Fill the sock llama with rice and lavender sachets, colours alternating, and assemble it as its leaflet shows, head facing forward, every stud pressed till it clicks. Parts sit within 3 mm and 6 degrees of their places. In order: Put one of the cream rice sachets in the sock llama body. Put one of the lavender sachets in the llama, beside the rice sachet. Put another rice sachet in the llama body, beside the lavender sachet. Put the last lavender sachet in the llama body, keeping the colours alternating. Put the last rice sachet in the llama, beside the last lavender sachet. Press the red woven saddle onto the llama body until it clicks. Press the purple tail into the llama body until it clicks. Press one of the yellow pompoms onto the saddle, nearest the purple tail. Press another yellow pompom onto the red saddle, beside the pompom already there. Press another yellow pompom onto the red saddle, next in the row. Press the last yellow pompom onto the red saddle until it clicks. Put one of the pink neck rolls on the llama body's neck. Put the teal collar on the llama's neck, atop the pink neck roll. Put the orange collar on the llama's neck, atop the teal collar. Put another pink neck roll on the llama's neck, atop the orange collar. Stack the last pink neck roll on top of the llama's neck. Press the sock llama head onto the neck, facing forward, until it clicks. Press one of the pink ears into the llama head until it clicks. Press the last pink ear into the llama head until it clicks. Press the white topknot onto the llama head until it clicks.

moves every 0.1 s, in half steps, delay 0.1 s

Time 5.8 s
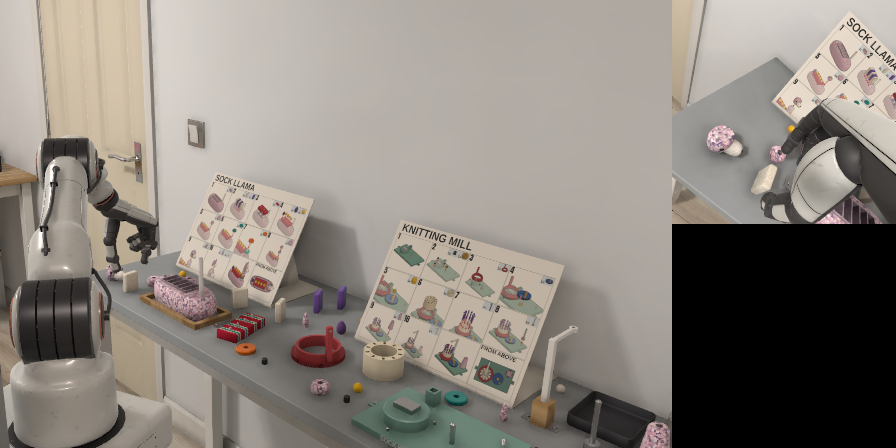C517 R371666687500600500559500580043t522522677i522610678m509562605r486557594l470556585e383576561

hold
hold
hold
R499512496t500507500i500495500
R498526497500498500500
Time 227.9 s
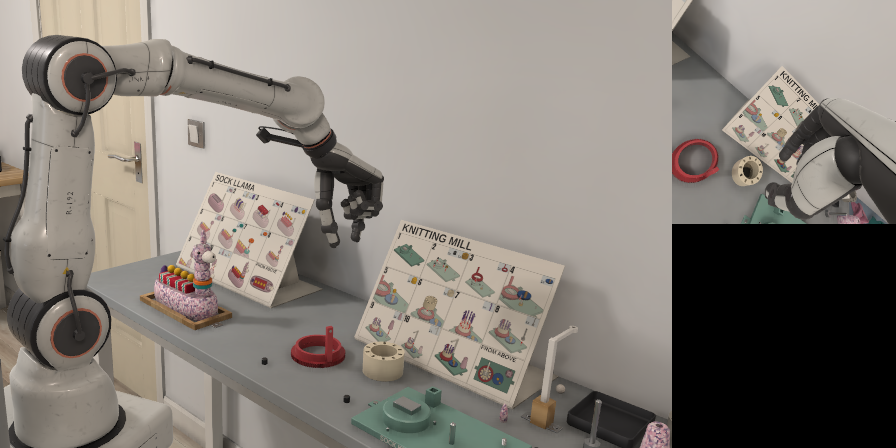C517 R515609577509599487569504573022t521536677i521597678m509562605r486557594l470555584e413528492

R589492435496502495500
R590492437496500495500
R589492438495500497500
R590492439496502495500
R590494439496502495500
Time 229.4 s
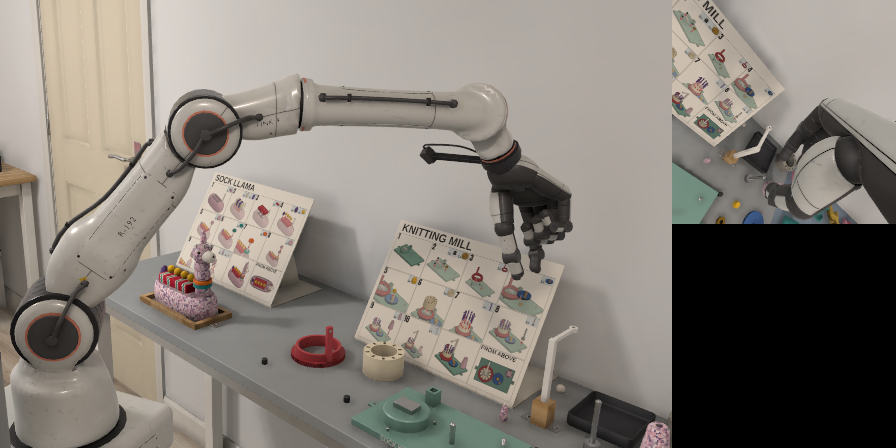C517 R589603528516596477569506572022t521536677i521597678m509562605r486557594l470555584e457546496

R568494454498500494500
R548494467
R523494484498500497500
hold
hold
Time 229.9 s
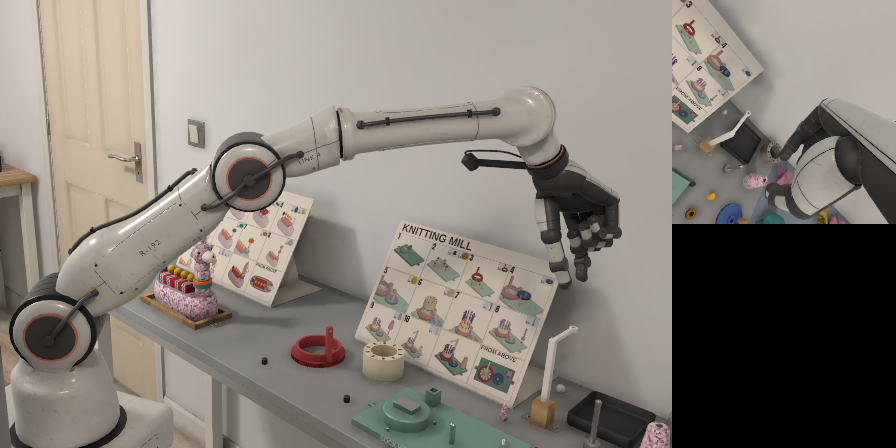C517 R603602519518595475569506572022t521536677i521597678m509562605r486557594l470555584e473560494

hold
hold
hold
R496498501
hold
hold
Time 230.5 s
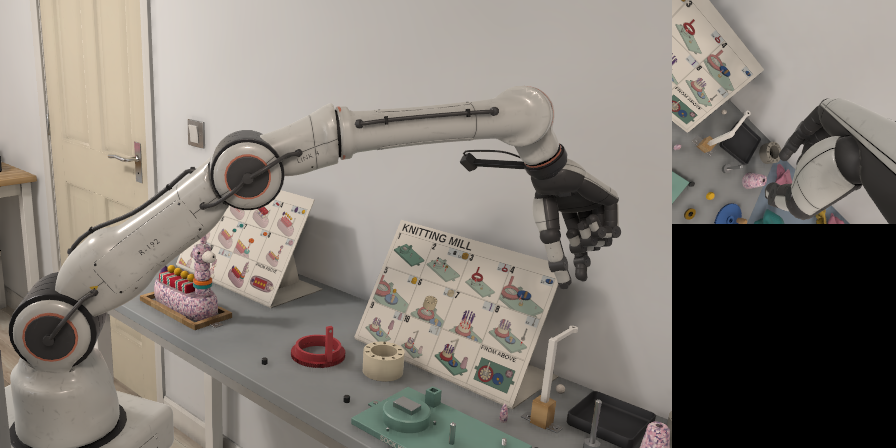C517 R603602519518595475569506572022t521536677i521597678m509562605r486557594l470555584e472560494

hold
R485518510500494497500
R469540522499486496500
R455558530498478494500
R449568535499474493500
R446578538499472493500
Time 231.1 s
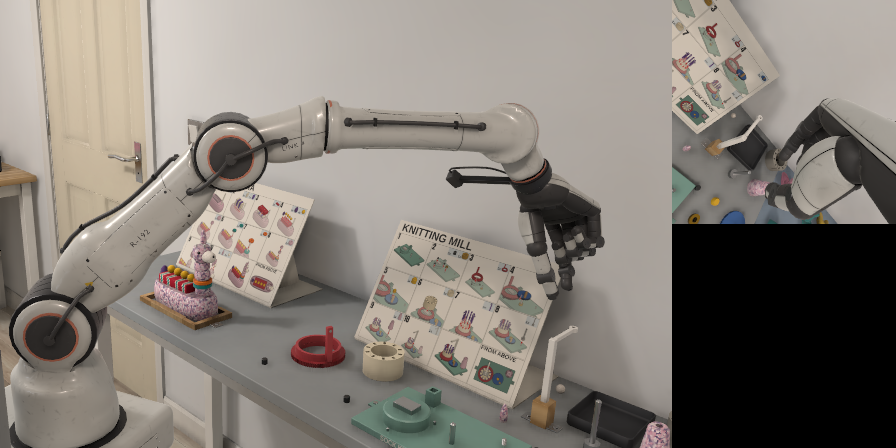C517 R598610523523594476562505578022t521536677i521597678m509562605r486557594l470555584e465552494

R447580539498472494500
R451584538499472496500
R458584533501470494500
R468588528503470498500
R481592525504470502500
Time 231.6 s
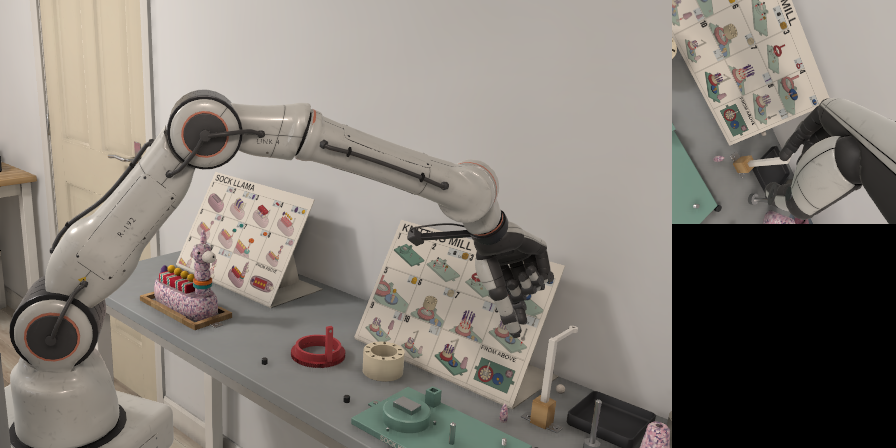C517 R585636535536592483537503593022t521536677i521597678m509562605r486557594l470555584e458546495

R498598520504468505500
R510598513505468506500
R516592508506468508500
R516586508507470505500
R511570504505480503500
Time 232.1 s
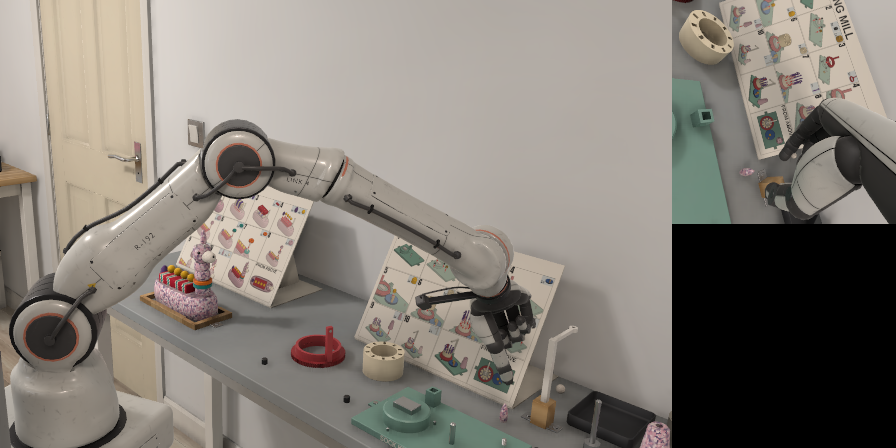C517 R587662540535594496508502600022t521536677i521597678m509562605r486557594l470555584e474562495

R504550502503490500500
R500522500502496499500
hold
hold
hold
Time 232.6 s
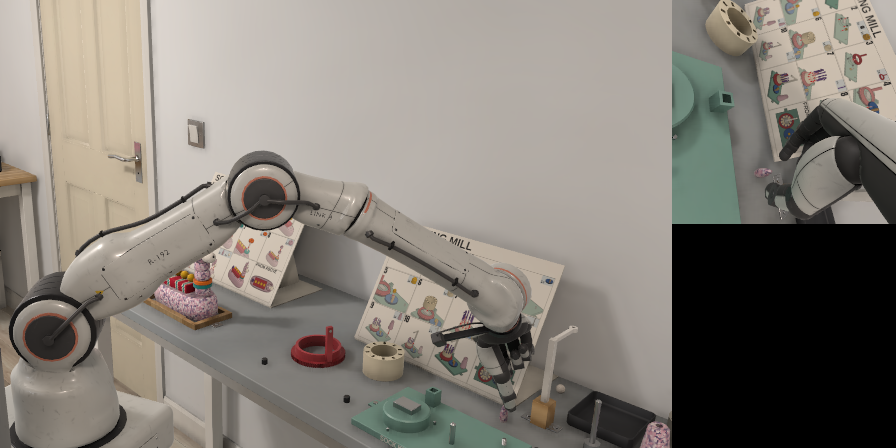C517 R588671541534594500500500600022t521536677i521597678m509562605r486557594l470555584e478567495

R497508500
R497520500
R497532500
R497532500
R497528500
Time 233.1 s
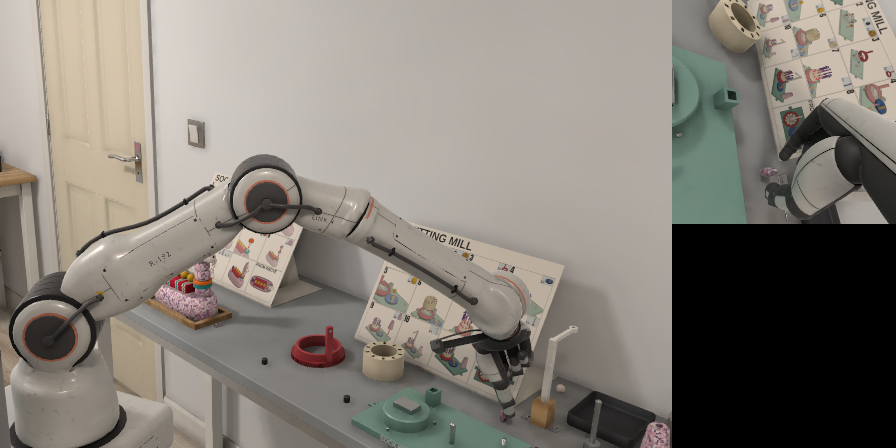C517 R588676541534594500500500600022t521536677i521597678m509562605r486557594l470555584e479570495

R497518500
R497506500
R497500500
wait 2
Rt500506500i500495500
hold
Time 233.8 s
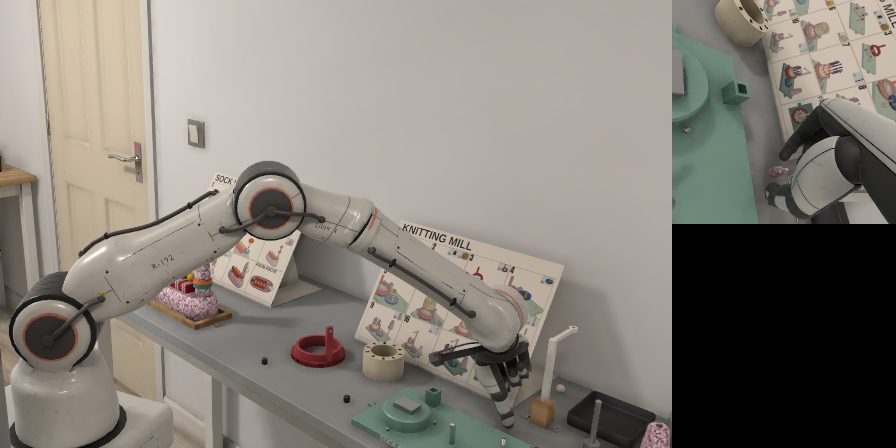C517 R588680541534594500500500600022t521536677i521597678m509562605r486557594l470555584e480571495

Ri500495500
Rt500505500i500495500
Rt500504500i500495500
Rt500505500i500495500
Rt500505500i501494500
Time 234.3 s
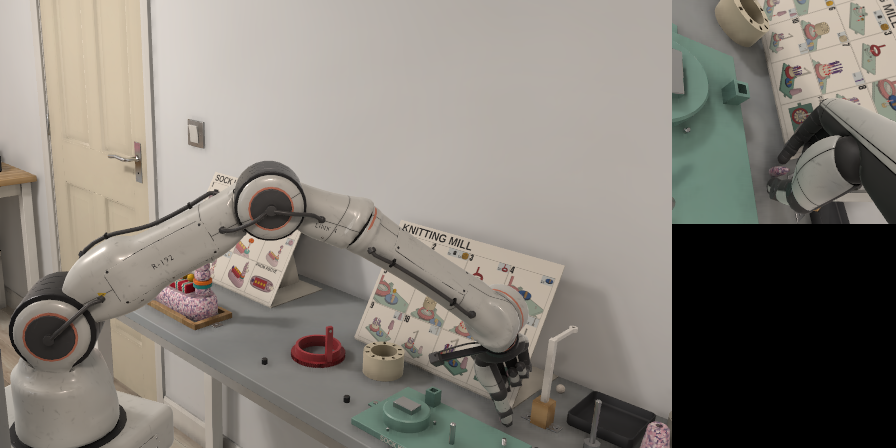C517 R588680541534594500500500600009t521545677i522589678m509562605r486557594l470555584e480571495

Rt500505500i501494500
Rt500505500i501494500
Rt500505500i501494500
Rt500502499i500498499
Rt500505498i500495498m500500497r500500497l501501498
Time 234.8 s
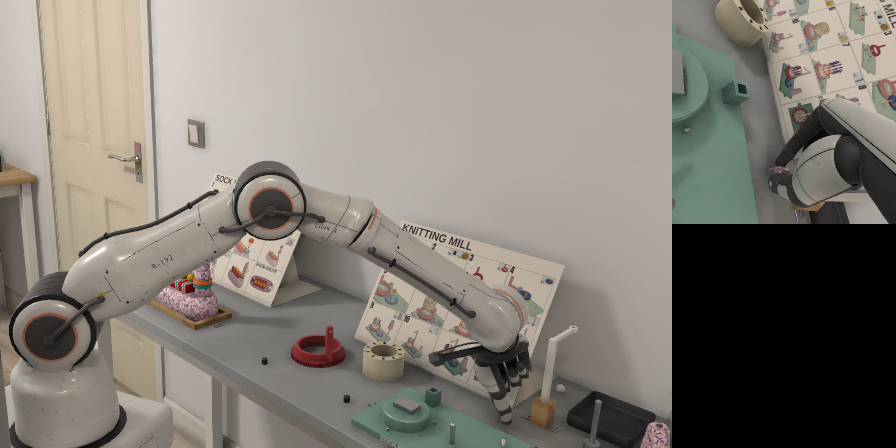C517 R588680541534594500500500600001t521550677i523582679m509562605r486557594l470555584e480571495

Rm500499495r500500496l501501496
Rt501507498i501494498r500500496
Rm500500495r500500496l500500496
Rm500500495r500500496l500501497
hold
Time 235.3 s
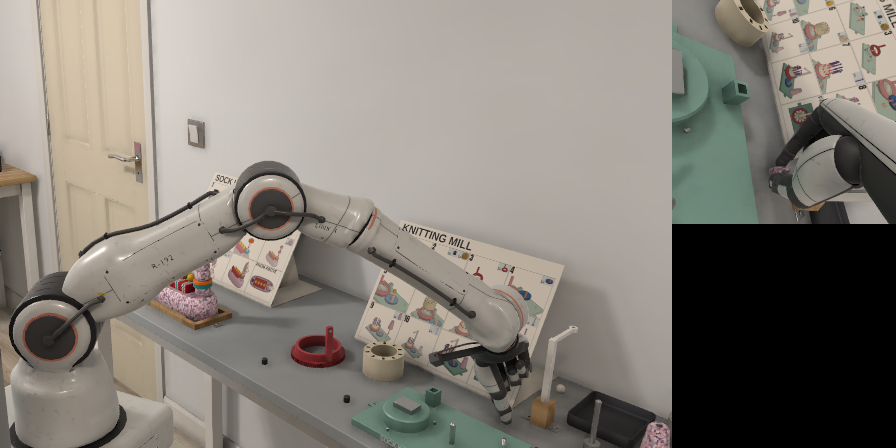C517 R588680541534594500500500600000t521550677i523582678m509562599r486557588l470556579e480571495

R496484501m500500496r500501497l500501497
R492458503
R474442515501496494500
R440446534501494489500m500501499r500502499
R415456547501494489500
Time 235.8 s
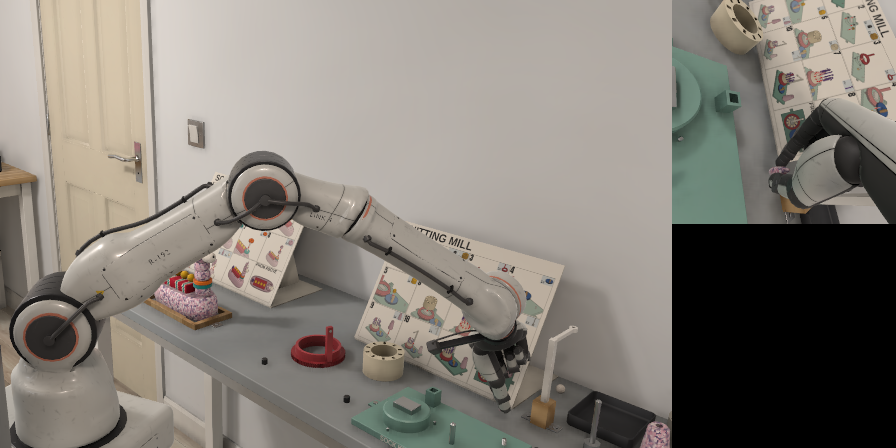C517 R584672544537593501498499600000t521551677i523582678m509562595r486558585l469557576e473561496

R410458551500492487500
R412458549500492487500
R410458551502492486500
R410458551503492488500
R410458551501492489500
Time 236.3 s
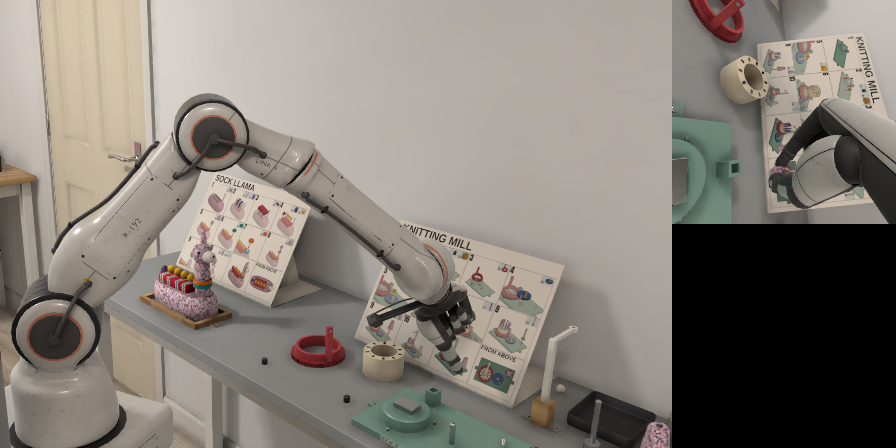C517 R560660558550587505492499600001t521551677i523582678m509563594r486560584l469557576e452543499

R413458551501492489500
R413460551501490489500
R411460552501490489500
R410458553501492492500
R414460552500492500500
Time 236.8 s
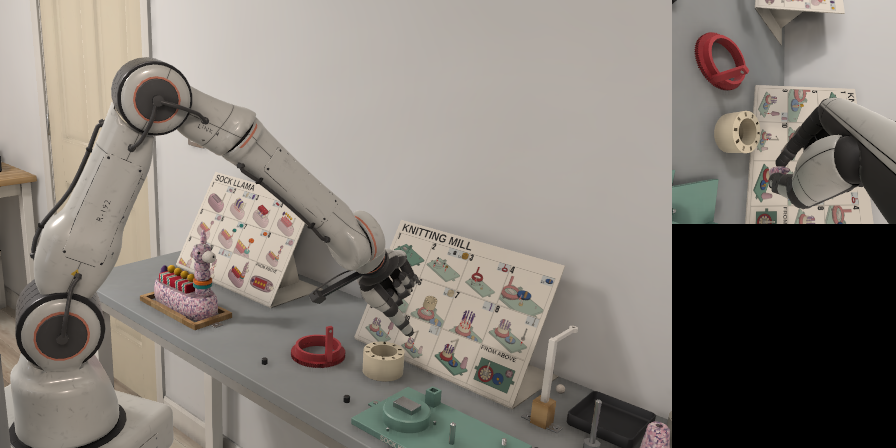C517 R537649573559580510484499599001t521551677i523582678m509563594r486560584l469557576e431533498

R417458553499492508500
R418458552497492512500
R418456554497492512500
R417458556498494514500
R418458554497494515500
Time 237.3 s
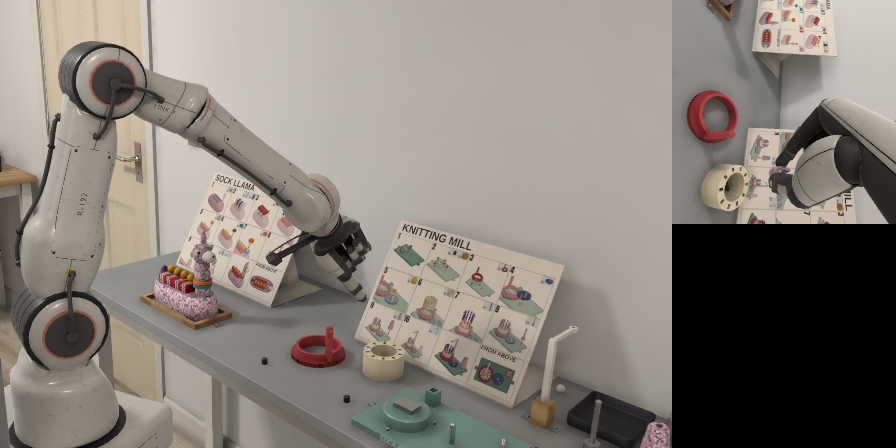C517 R513638588554583512477500597001t521551677i523582678m509563594r486560584l469557576e418529496

R418456554497492515500
R420456553498492514500
R418458554498494514500
R418458554497494512500
R418458554497492512500
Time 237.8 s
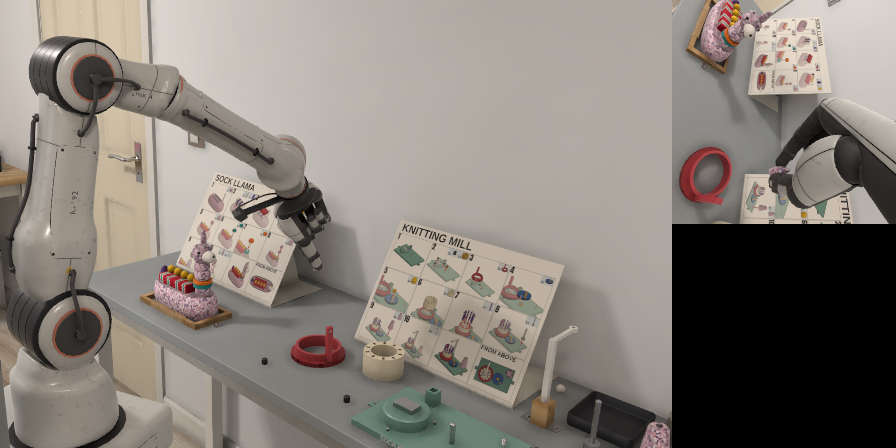C517 R490627603543590513472500596001t521551677i523582678m509563594r486560584l469557576e412529494

R420458553498492514500
R430464547497494512500
R448472534499496508500
R468482520501498507500
R486490508
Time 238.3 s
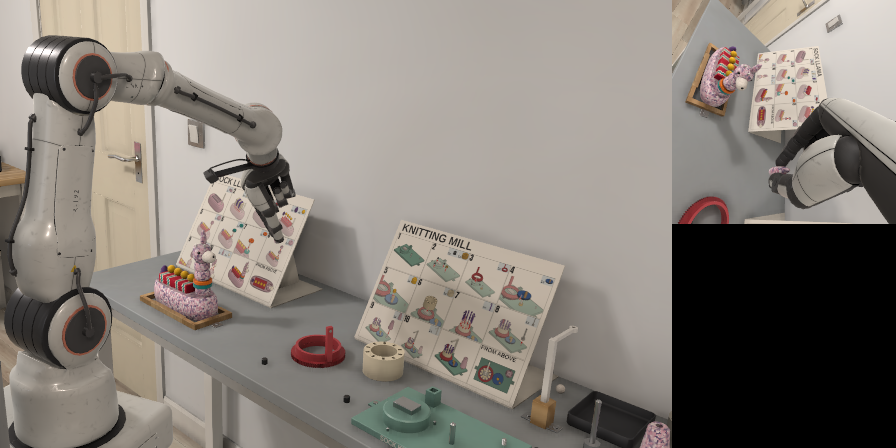C517 R471618615534593512467500594001t521551677i523582678m509563594r486560584l469557576e411529495

hold
hold
hold
hold
hold
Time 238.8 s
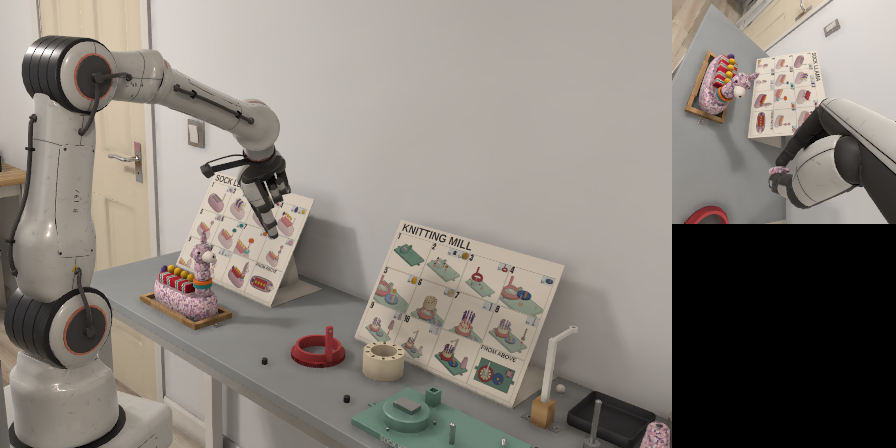C517 R470618616532594513467499594001t521551677i523582678m509563594r486560584l469557576e411529495

R503500498
hold
hold
hold
B500498500
R500498497 B498490500
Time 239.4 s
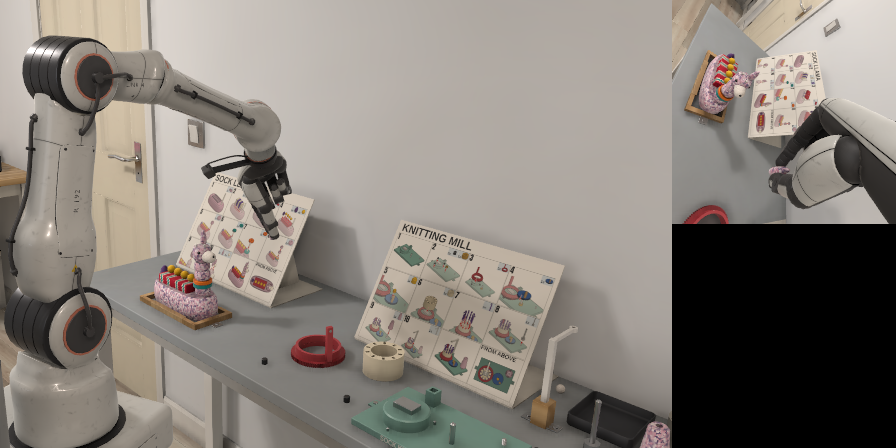C517 R471618616532594513467499594001t521551677i523582678m509563594r486560584l469557576e412529495

B496479500
B494468500
B492458500
B491450500
B490444500
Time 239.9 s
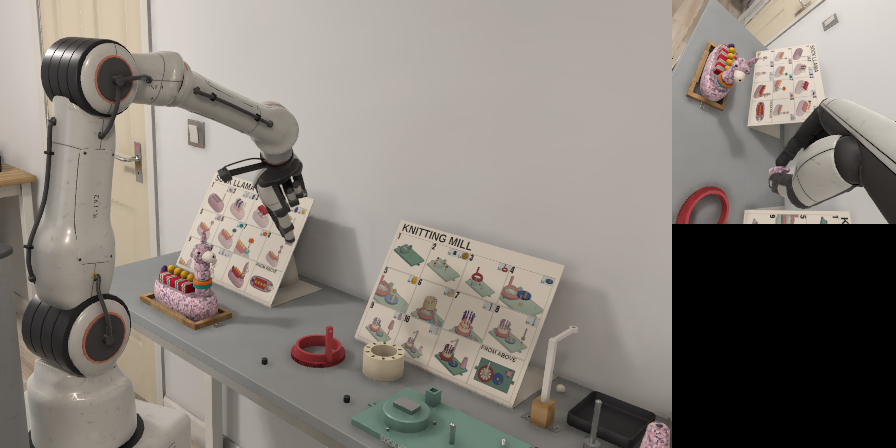C517 R484618607533594512467499594001t521551677i523582678m509563594r486560584l469557576e428529485

B489440500
B488437500
B488434500
B488436500
B488439500
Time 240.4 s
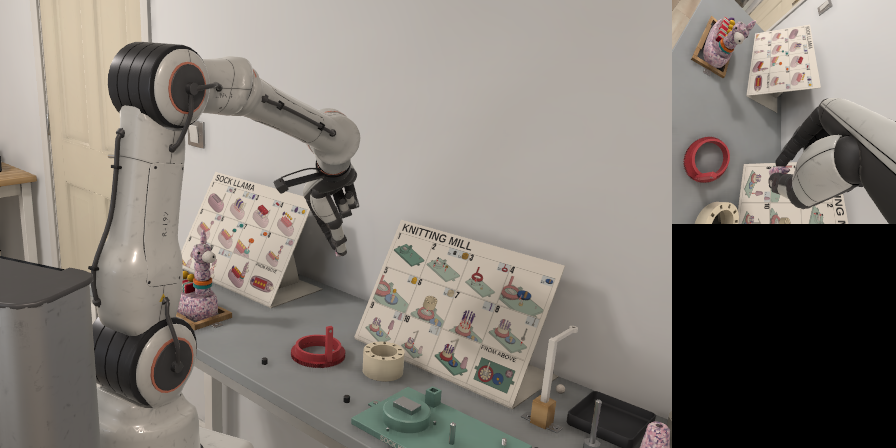C517 R510618590533594513467499594001t521551677i523582678m509563594r486560584l469557576e451529470

B489443500
B491448500
B493457500
B494466500
B495478500
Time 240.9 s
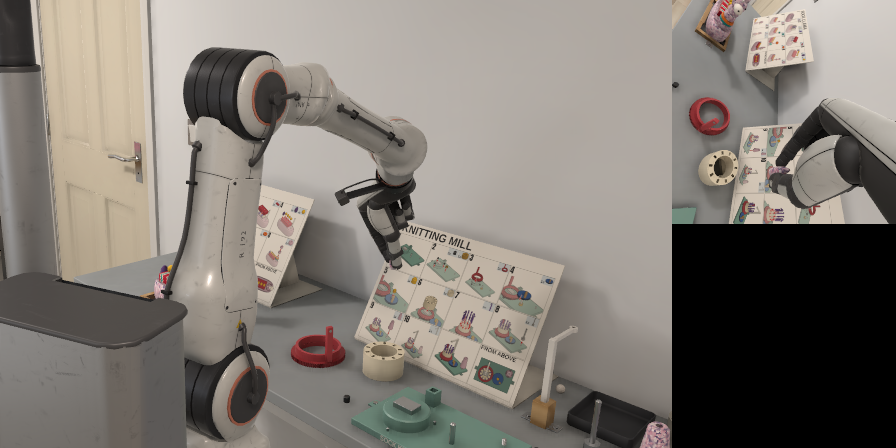C517 R538618573532594513467499594001t521551677i523582678m509563594r486560584l469557576e479529451

B497488500
hold
hold
hold
hold
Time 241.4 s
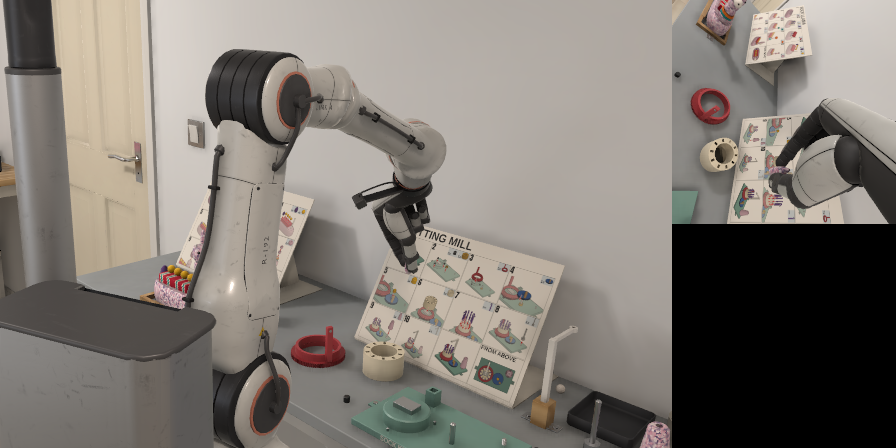C517 R541618570532594513467499594001t521551677i523582678m509563594r486560584l469557576e482529450

hold
R477498510500494500500
R450496524500486500500
R427496537500480500500
R413494545500476500500
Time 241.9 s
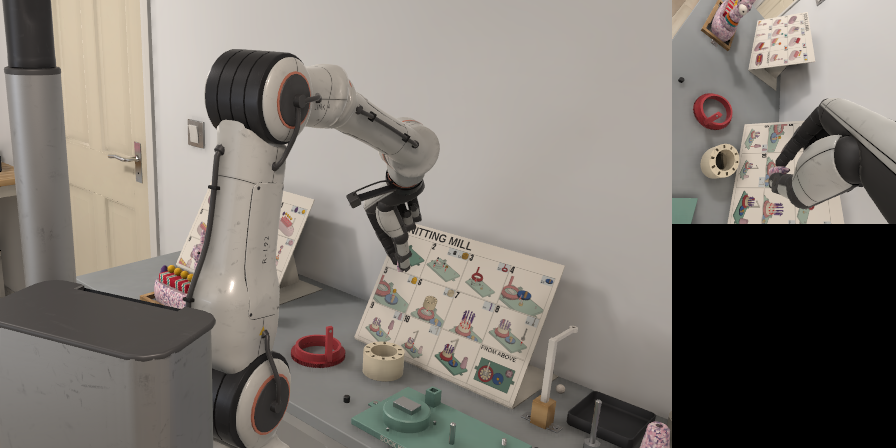C517 R534618574532594515460499592001t521551677i523582678m509563594r486560584l469557576e481529451

R409494546500474500500
R407496547501474502500
R409494549502476503500
R409496549502474503500
R410496551501474502500
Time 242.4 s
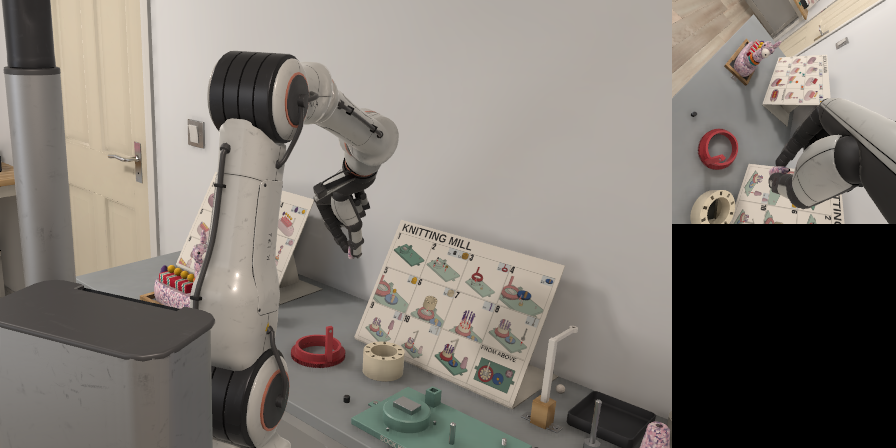C517 R508616588528594521440500580001t521551677i523582678m509563594r486560584l469557576e481530458

R411496552501476502500
R410494553502478503500
R410494553504482502500
R410494553
R411496555501500502500
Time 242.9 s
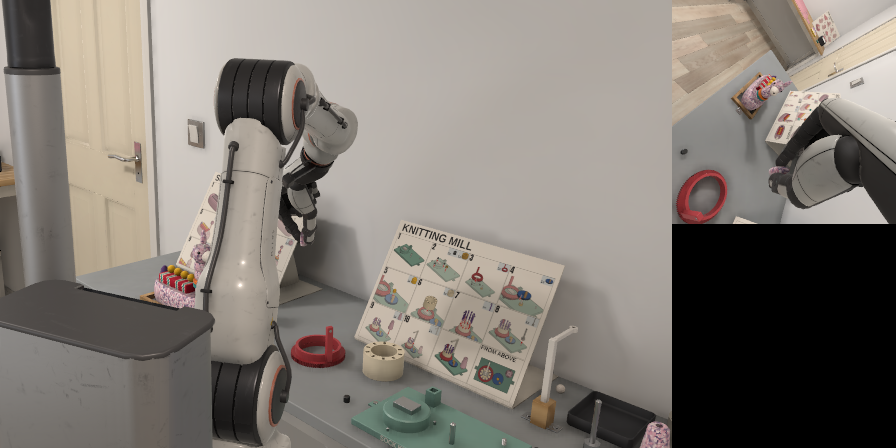C517 R483615603523594526426500567001t521551677i523582678m509563594r486560584l469557576e479533470

R412496557501506502500
R411496558504508502500
R413494558504506502500
R412494559504506502500
R415496560503506500500
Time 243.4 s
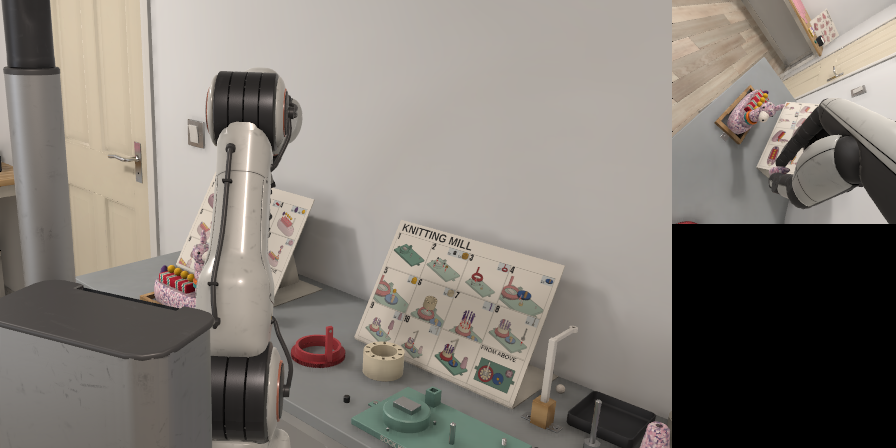C517 R459615620524594525429500571001t521551677i523582678m509563594r486560584l469557576e473539483

R415496560503506500500
R415496560504506502500
R415496560506506501500
R415502560506508501500
R419514556503508500500
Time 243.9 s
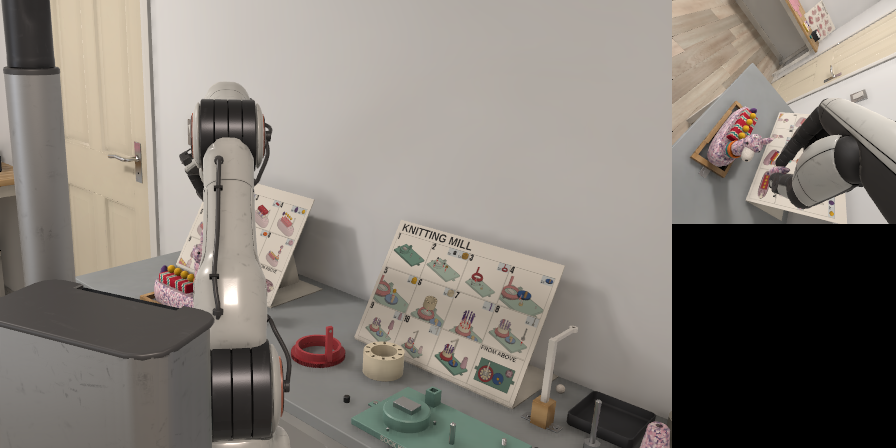C517 R435614636526594523434499575001t521551677i523582678m509563594r486560584l469557576e462553500

R436542545503506500500
R456568532
R478570517
R495552504
R503526498
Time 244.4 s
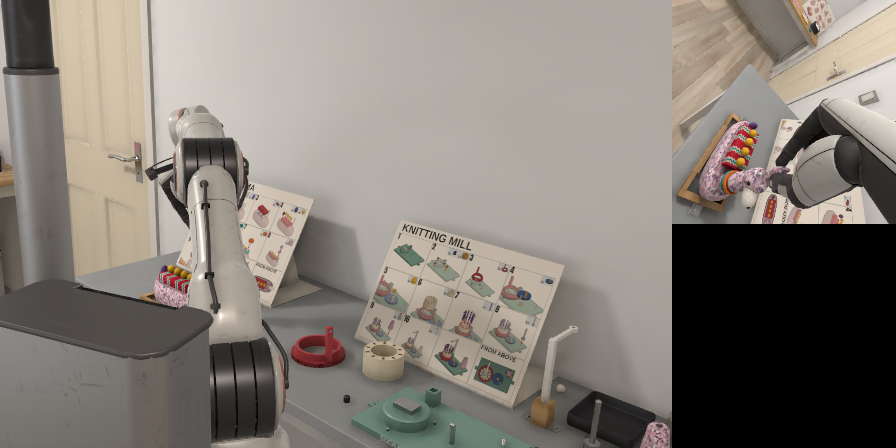C517 R422628646527594522437499578001t521551676i523582678m509563594r486560584l469557576e456564509

hold
hold
hold
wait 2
R502496499
hold
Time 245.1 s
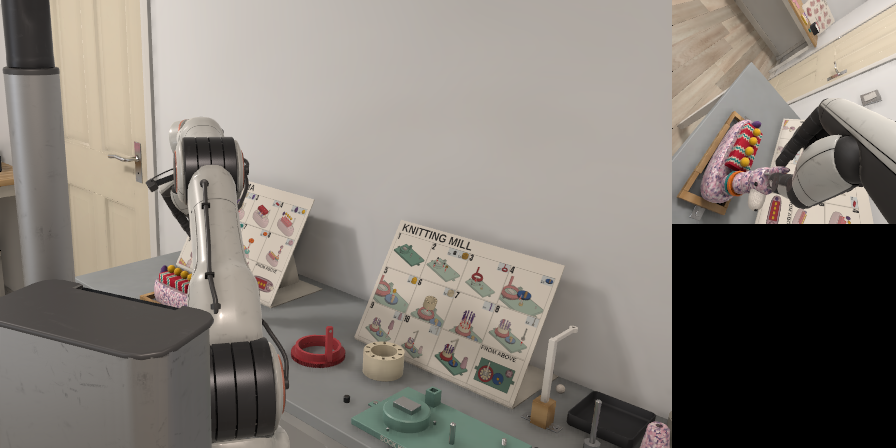C517 R422630646526594523437498578001t521551677i523582678m509563594r486560584l469557576e457564508

hold
hold
R503500495
R506502495
R505504496
R502508496
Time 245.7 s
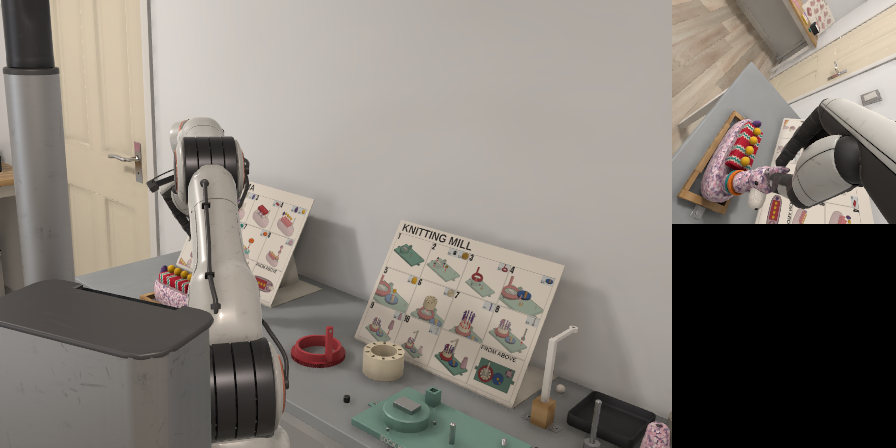C517 R423631646526594524437498578001t521551676i523582678m509563594r486560584l469557576e457564508

R500508497
R500504497
hold
hold
hold
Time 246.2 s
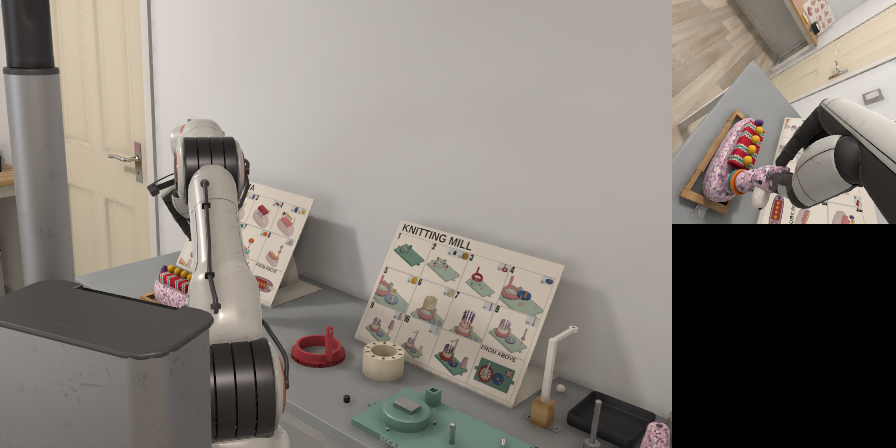C517 R423633646526594523437498578001t521551677i523582678m509563594r486560584l469557576e457564508

R502504499t502511497i502489497
R503510500t502518494i503482494r500500499
R506514501t503522493i504478492m500500498r500501498l501501498
R507518499m500501497r499501497
R507520499m500501496r499501497l500501498
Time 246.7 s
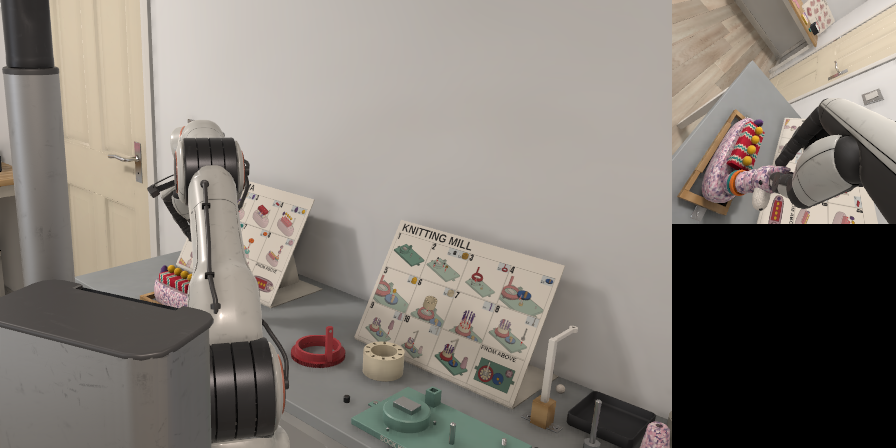C517 R423633647526593524437497577000t521552676i524581678m510563593r486560583l469558575e457564509

R507522499l500501498
hold
hold
R503512495
R501504494
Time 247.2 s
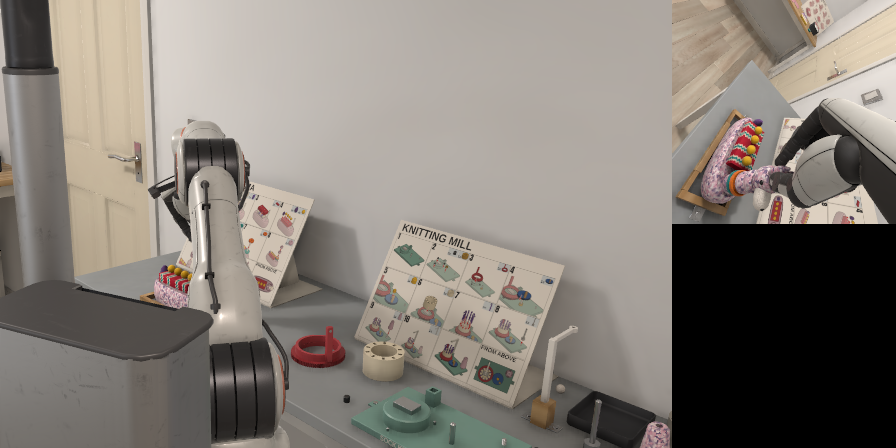C517 R423634647526593524437497577000t521552676i524581678m510564590r485560580l469559572e457564509

R501496494m500500499r500501499
R501490494
R502488496
hold
hold
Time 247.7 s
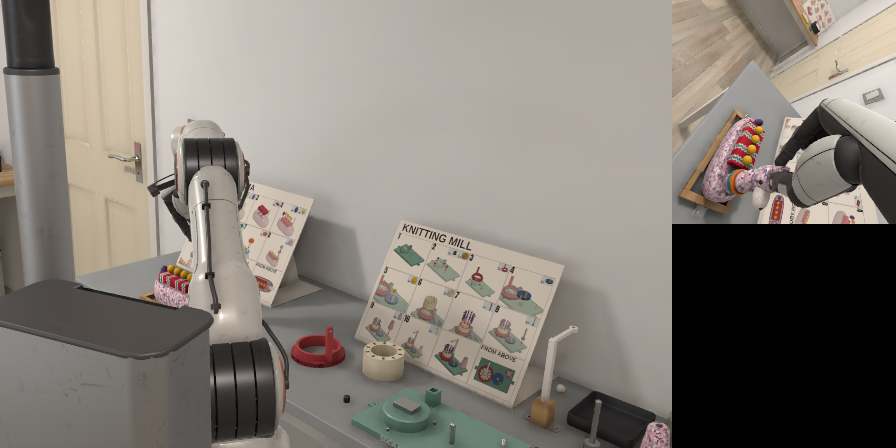C517 R423633646526594523437498578000t522552676i524581678m510564589r486561580l469559572e457564509

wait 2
R500498497t502516495i501484494
R500500497t501505498i500494498
R501502494t500499500i500501500
Ri501501500
Rt500499500i500502500
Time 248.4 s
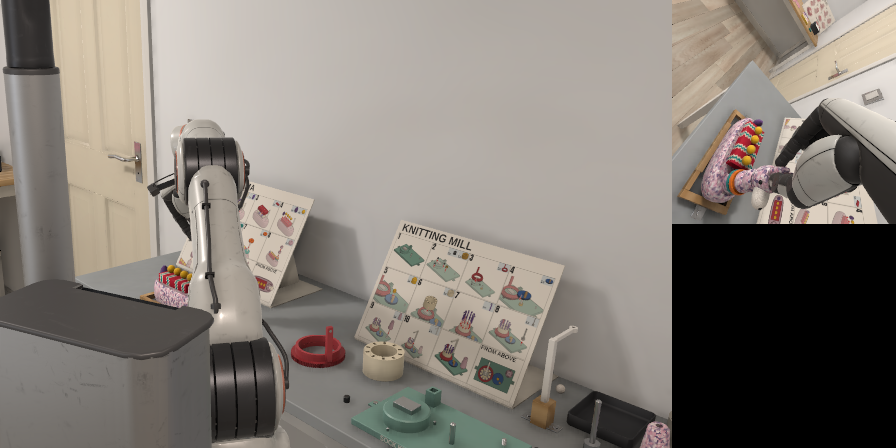C517 R423633646526594524437498578002t522550677i523582678m510564589r486561580l469559572e457564508

R502498499t500498500i500502500
Rt500495500i499506500m500499502r500499502l500499502
Rt500488500i498511500m500500503r500500505
Ri498511500m499498510r500497508l501497507
Rt500493500i499507500m499499506r500498505l501499504
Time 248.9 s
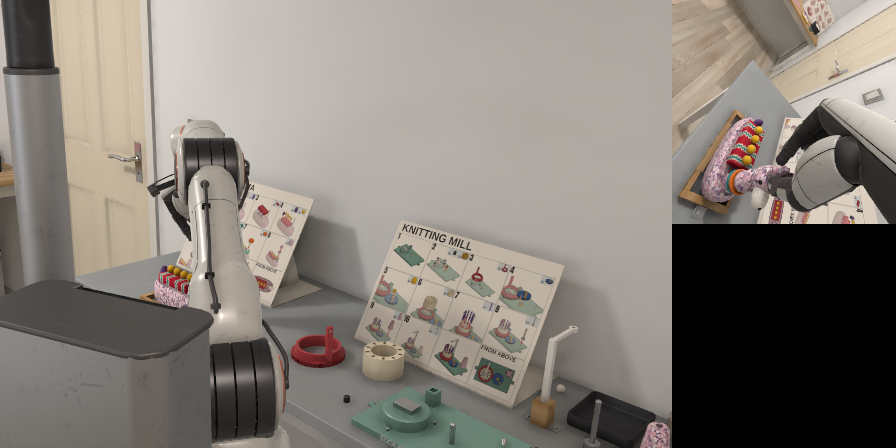C517 R423633646526594523437498578015t521541677i522591678m510564592r486560583l469558574e457564509

Rm499499510r500499503l501498507
Rm500500508r500500503l501499506
R500480497500502503500
R500452497498508504500i499499500r500500503
R512426493495514507500r500500503
